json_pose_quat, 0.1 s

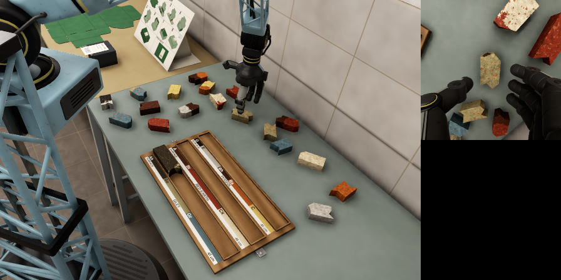R 648 -384 82, 0 1 -100, 99 -12 0, 62, tips 0 -44 176, 30 42 178, 0 42 178, -30 42 178. Base. Camera -418 -575 889, 70 21 -69, 33 -94 4
{"arm": {"position": [0.648, -0.384, 0.082], "rotation": [0.003, -0.748, -0.663, -0.003], "gripper": 0.062, "thumb": [0.000, -0.044, 0.176], "index": [0.030, 0.042, 0.178], "middle": [0.000, 0.042, 0.178], "ring": [-0.030, 0.042, 0.178]}, "base": [0.000, 0.000, 0.000]}

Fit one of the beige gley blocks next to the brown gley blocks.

{"arm": {"position": [0.647, -0.384, 0.076], "rotation": [0.001, -0.749, -0.663, -0.005], "index": [0.030, 0.041, 0.178], "middle": [0.000, 0.041, 0.178]}}
